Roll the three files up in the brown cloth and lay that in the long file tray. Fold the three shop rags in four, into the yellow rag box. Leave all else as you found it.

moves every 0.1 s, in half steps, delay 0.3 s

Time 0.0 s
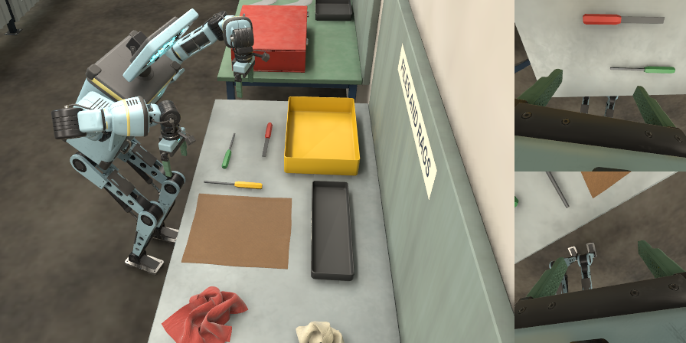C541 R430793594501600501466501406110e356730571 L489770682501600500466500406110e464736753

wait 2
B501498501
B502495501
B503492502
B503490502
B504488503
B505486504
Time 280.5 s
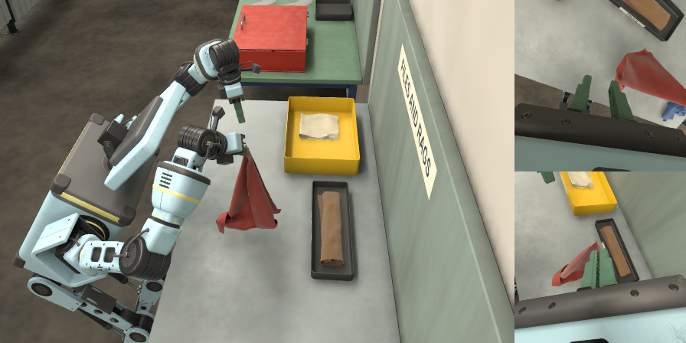C541 R495722522551565557586456474002e435738444 L490732574518598488510486402029e447727631

R496496474484514503500 L499510496493534495500
R496494472484514503500 L501512494492534493500
R496496472483514506500 L501514494492534493500e506518519
R496496474483514506500 L501514494493534495500e504518518
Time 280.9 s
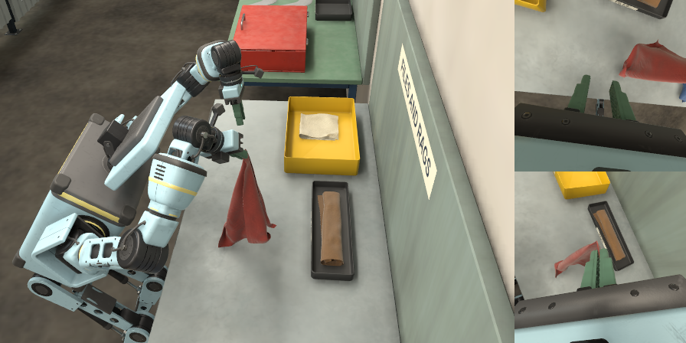C541 R494721516553573543585456470002e434735447 L490734574517597480484482403031e448730635

R494496475484514503500 L499516494493534495503
R494496475484514503500 L499518494493534495500
R496496474484514503500 L500518492493536495500
R497496476483512506500 L500518492493536495500
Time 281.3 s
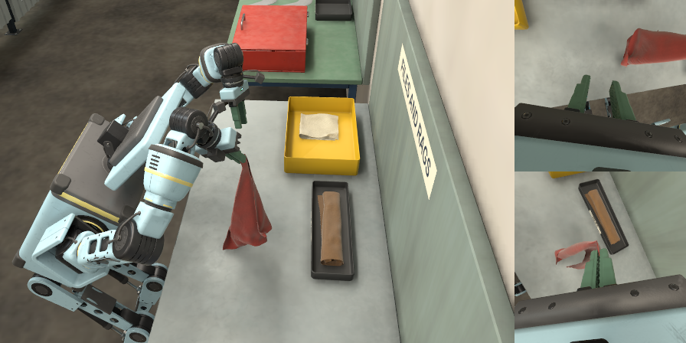C541 R493720510554579528583455467002e432730449 L490737572514594470458478412034e450735638

R497496476483514506500 L500520492493534495500
R495498479484514503500 L498522492492534493500
R495498479484514503500 L498522490492534493500
R495498479484514503500 L498522490493534495500e510522506
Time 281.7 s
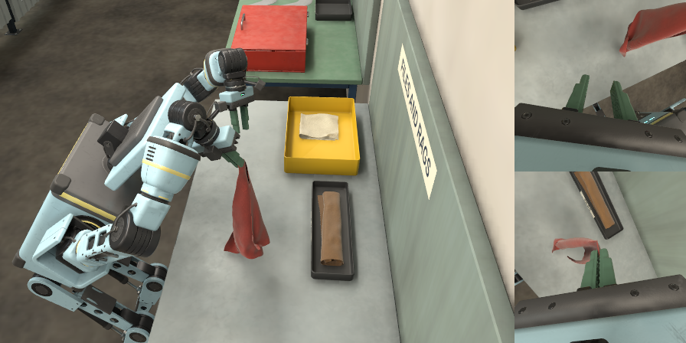C541 R493719505553584512581454465002e430726453 L490741571508592462435476428034e453741640

R498498480484514503500 L500524490493534495500e509520504
R498498482485512505500 L500524490493534495500
R497500484483512506500 L498524490492534493503
R497500486488508503500 L499526486490530490500
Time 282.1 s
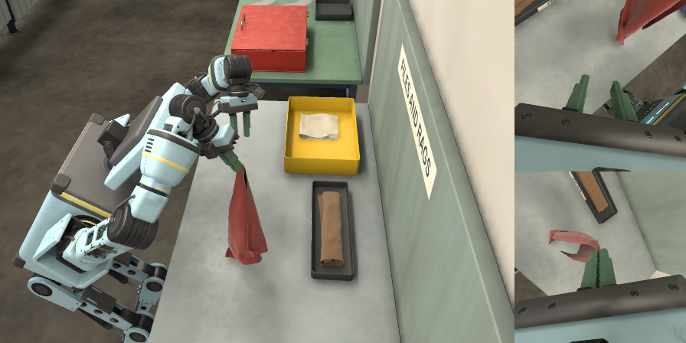C541 R492719500551586497579452462002e429723456 L489746568501590456418476449034e455746642

R498500490 L502524479485522487500
L500516484488512490500
R502500498
hold
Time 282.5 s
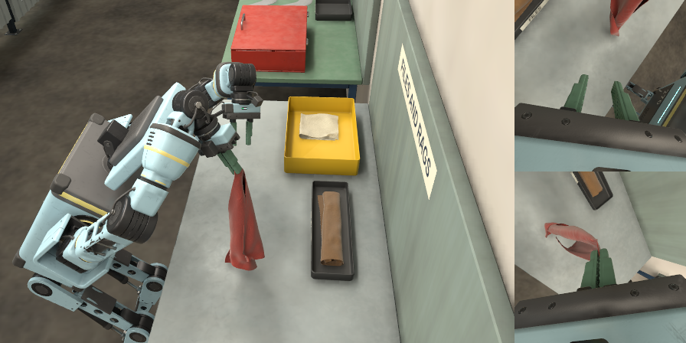C541 R491719497548587487578451461002e429722458 L489752565497586449407479471037e457753643

hold
hold
R499502496 L502514481490510494500
R499504494 L502528463483518487500
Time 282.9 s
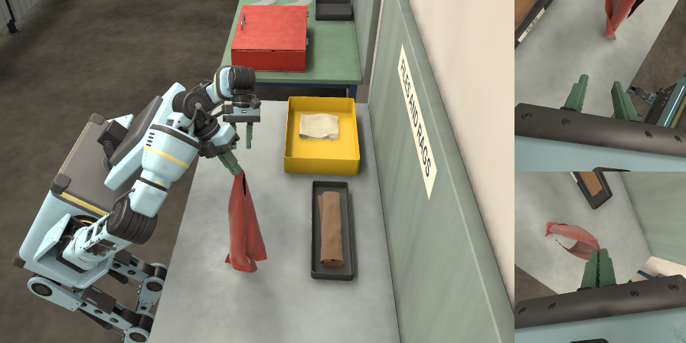C541 R491719497548587487578451461002e429722458 L489752564497585447406480473037e457754644

R500504492 L502534452480520484500
R500506492 L501534447478522484503e510538500
R498506492 L499536441478522484500
R499506494 L501538438478522484500
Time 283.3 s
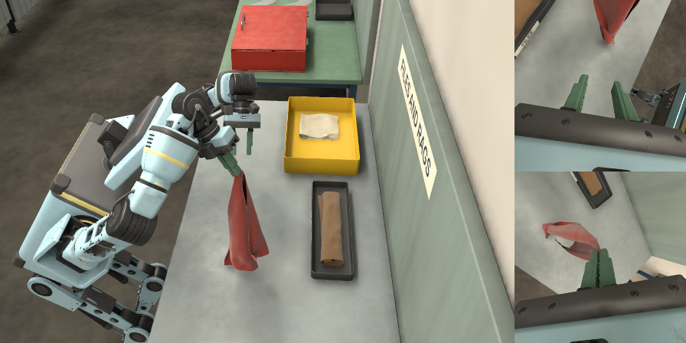C541 R491720496548587487578451461002e429722457 L489757558498579439402485485037e459761644

R499508496 L500538436478520484500
R501508496 L499536441481518486500
L498522464488512492500
R500502500 L500506490495504497500
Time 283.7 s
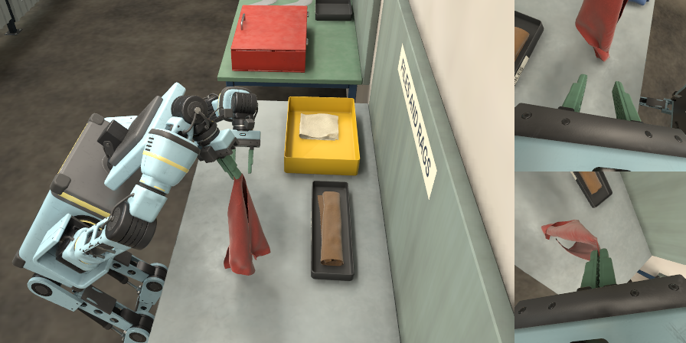C541 R491721494548587487578451461002e429723454 L489765544495568427400496503040e462770642

L500500500
hold
hold
hold
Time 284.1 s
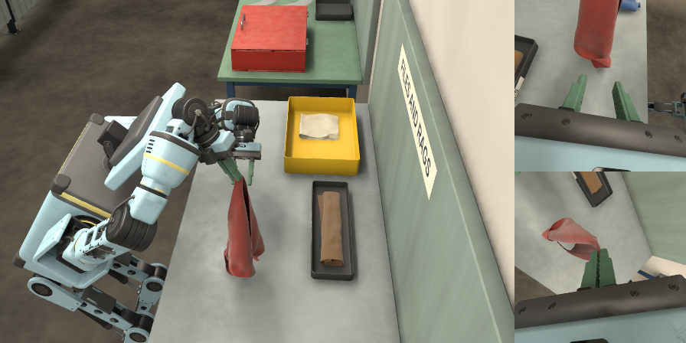C541 R491722494548587487578451461002e429724454 L489768539494564424400500509040e463774640

hold
hold
hold
hold
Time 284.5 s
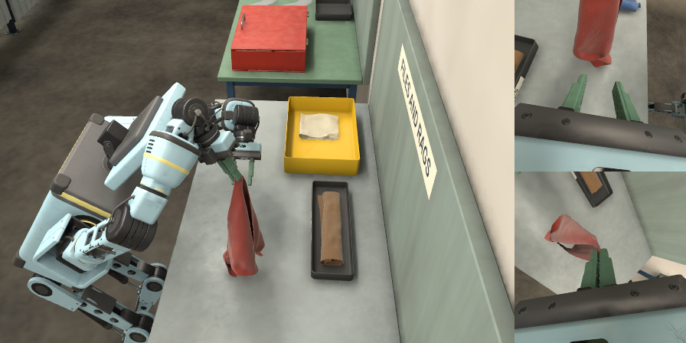C541 R491722494548587487578451461002e429724454 L489768539494564424400500509040e463774640

hold
hold
hold
hold
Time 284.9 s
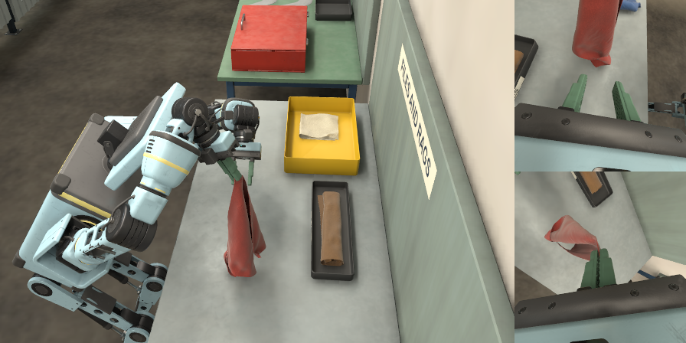C541 R491722494548587487578451461002e429724454 L489768539494564424400500509040e463774640

hold
hold
hold
hold
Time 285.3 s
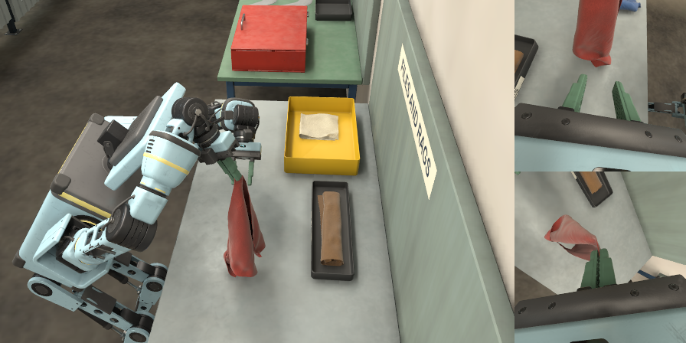C541 R491722494548587487578451461002e429724454 L489768539494564424400500509040e463774640

R500498500
R500490500496492501500
R500484500493484504500
R500484500491482506500
R500488500489480505500e494488511
R500492500486474503500e495492505
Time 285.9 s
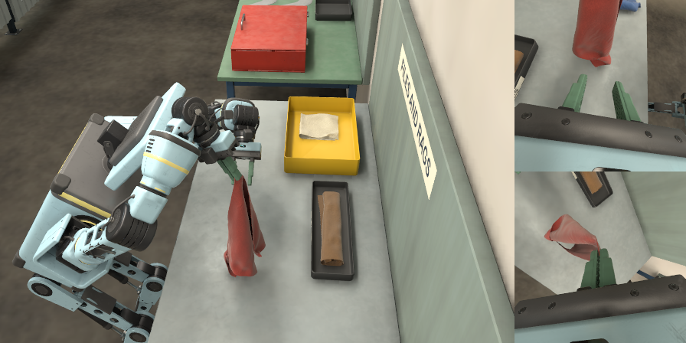C541 R491720494548587487580451466002e429723455 L489768539494564424400500509040e463774640

R500496498485470505500e498498502 L500502500498500500500
R500500498483468506500 L502504498
R500502500482468504500 L502506498498500500500
R500500498482468504500 L502508498498500500500
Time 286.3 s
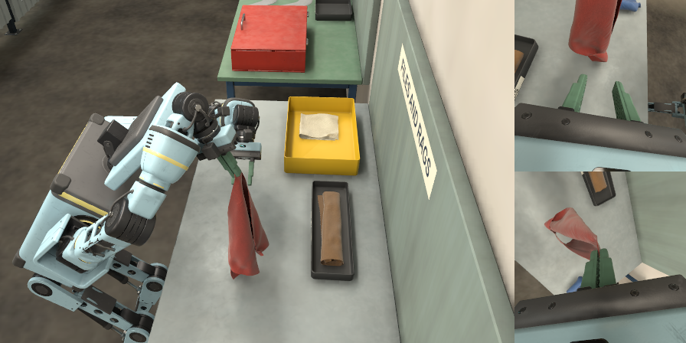C541 R491718494547587488586452485002e428721457 L489768539494564423400500509040e463775640

R499500496483468506500 L502510500498500500500
R499500496485470505500e496496499 L502512500498500500500
R501500496485470505500 L503514497498500500500
R499498496483468506500 L503516497498500500500
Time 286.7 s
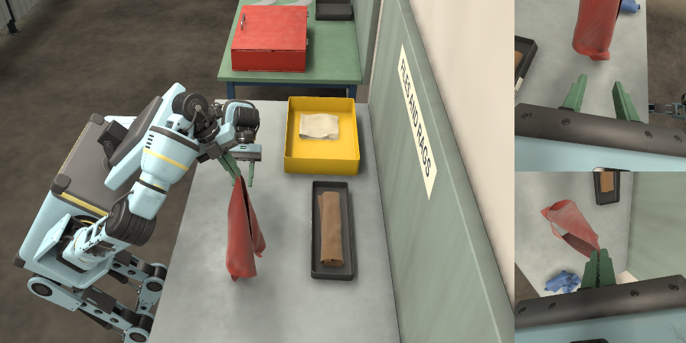C541 R491718494547588488588455513002e428722457 L489770539493563422400500509040e463776640

R499500496483468506500 L503518497498500498500
R500500498482468504500 L505520497498500498500
R500500498482468504500e495498495 L505522495498500500500
R499500496485468505500 L503522495498500500500
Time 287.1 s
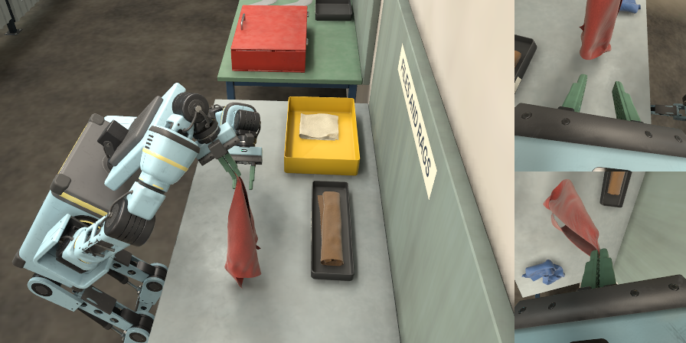C541 R491718493546588488584462539002e428722456 L490773538493561421400500509040e463779641

R499500496485468505500 L503524495498500500500
R502502498483468506500 L505526497498500500500e498512502
R502502500482468504500 L505526497498500500500e497512505
R500500500482468504500 L503516497498500500500e498510502
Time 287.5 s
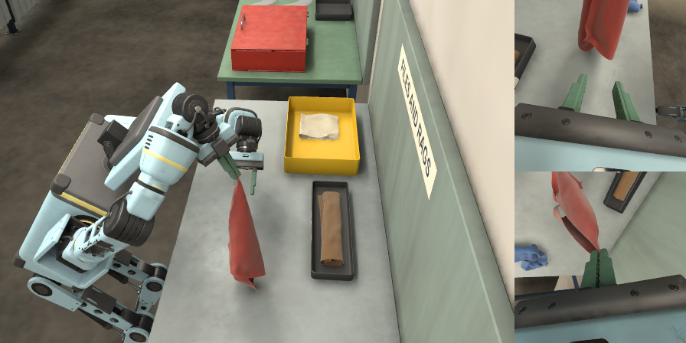C541 R491718492546588488572471563002e428722456 L491778537493560420400500509040e463783641

R500500498484470503500 Le500506500
R500500498490482502500
R500500500
hold
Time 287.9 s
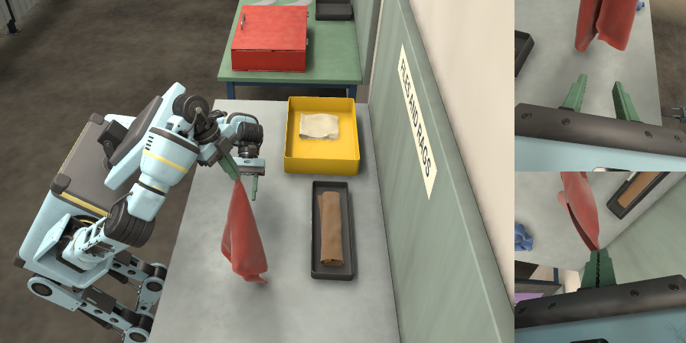C541 R491718492546588488555483582002e428722455 L492782537493559420400500509040e462785642

hold
hold
hold
R500502500
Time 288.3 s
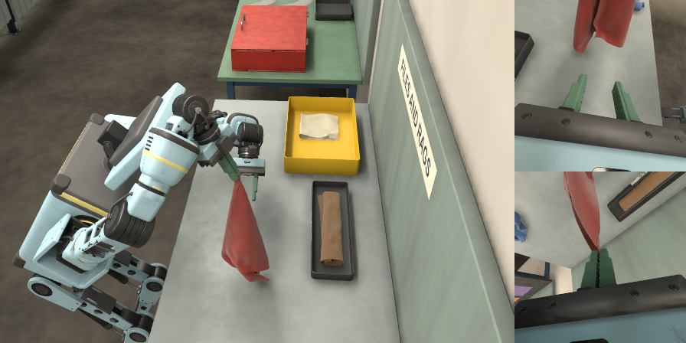C541 R491718492546588488551485585002e428722456 L492782537493559420400500509040e462785642

R498504500500500502500
R498508500
R500512500
R500518498e497504486
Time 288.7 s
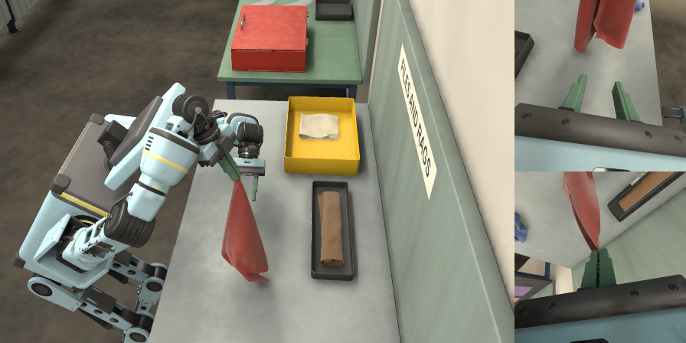C541 R491719492546588488551485585002e428722455 L492782537493559420400500509040e462785642

R500518498
R500510500
hold
R500500500
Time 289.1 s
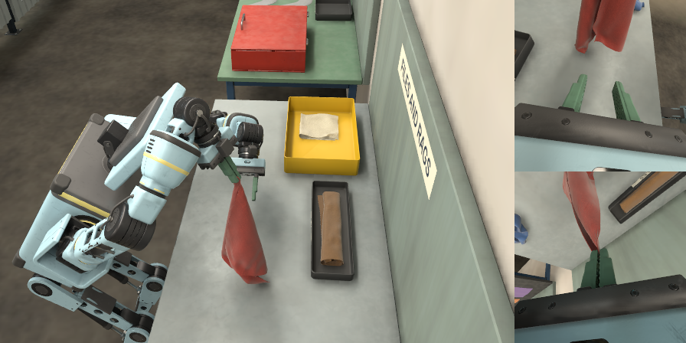C541 R491722492545588488551486585002e428723453 L492782537493559420400500509040e462785642

hold
hold
hold
hold
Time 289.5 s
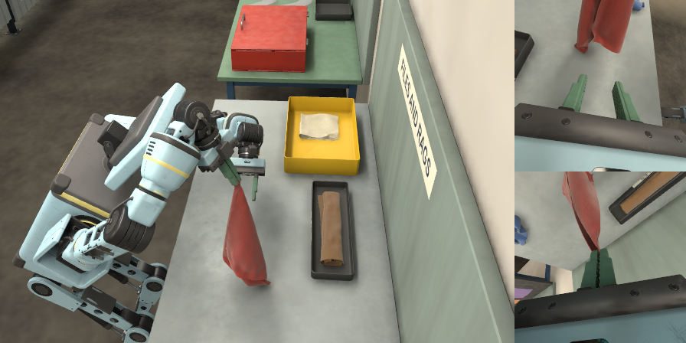C541 R491723492545588488551485585002e428723453 L492782537493559420400500509040e462785642

hold
hold
hold
hold
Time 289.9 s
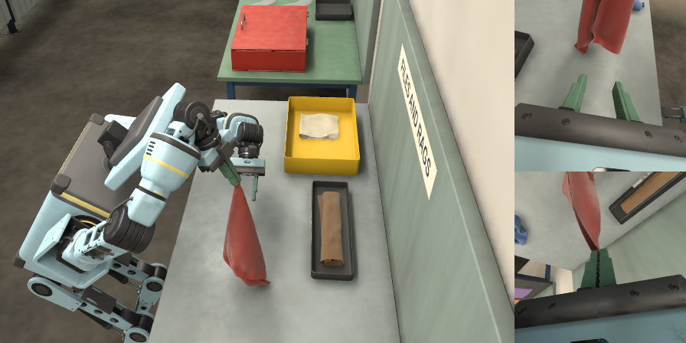C541 R491723492545588488551485585002e428724453 L492782537493559420400500509040e462785642

hold
hold
hold
hold
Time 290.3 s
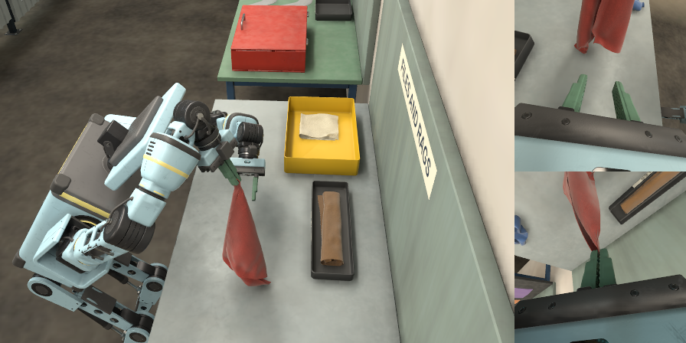C541 R491723492545588488551485585002e428724453 L492782537493559420400500509040e462785642

L505502485498506500500
L512504469498514500500
L514506462498516500500
L515506464498516500500
L513506464498516500500
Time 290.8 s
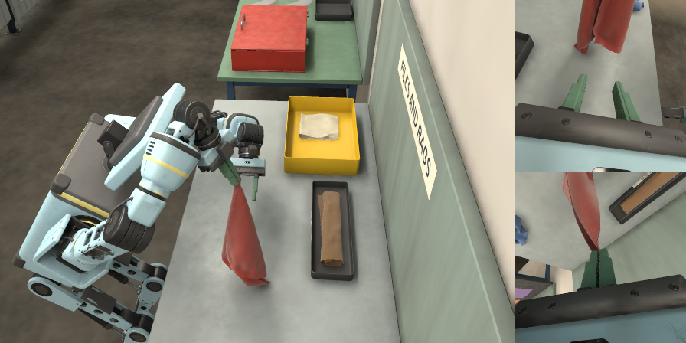C541 R490723492545588488551486585002e428723453 L493782535490558419401500512040e464785637

L513504464498516500500
L515504464498516500500
L515504464498516500500
L513504464498516498500e507488447
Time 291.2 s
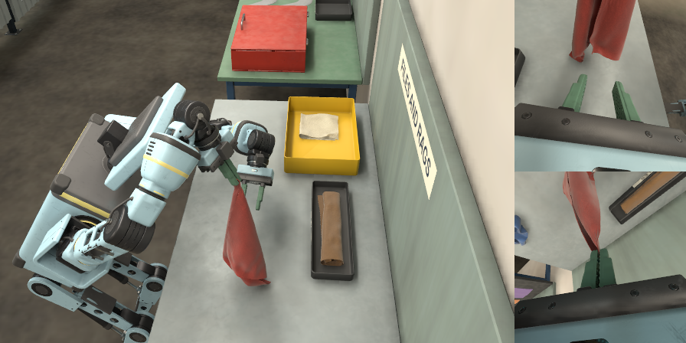C541 R491723492545588488551486585002e428723453 L495784526479557421403499525040e467786626

L514504468498514498500e505486450
L508504480500508500500e503490467
L503502493
hold
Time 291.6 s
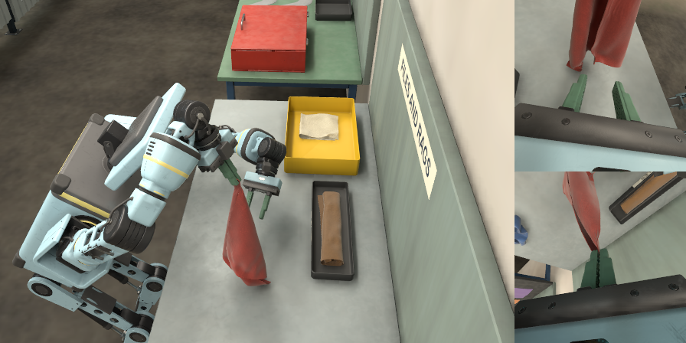C541 R491723492545588488551486585002e428723453 L499784519470556423407500537040e469784614

hold
hold
L496512480500500500496
L489522461500500500492
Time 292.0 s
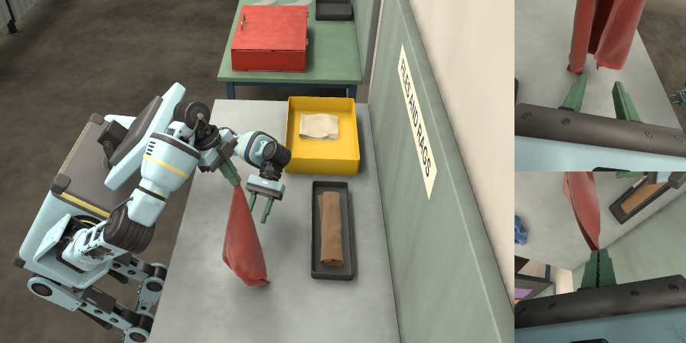C541 R491723492545588488551485585002e428723453 L499785517468556424408500539040e469783612

L487526458
L490522463500500500496
L491520467
L492518471
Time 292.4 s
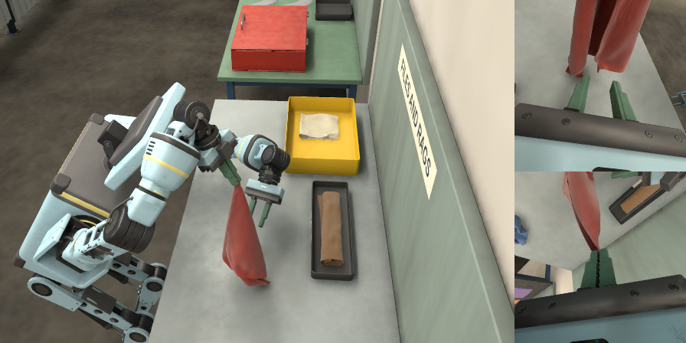C541 R491723492545588488551485585002e428723453 L498788512468556424408500539032e469785608

L490516475
L493514479
L494512481
L494512483500500500497
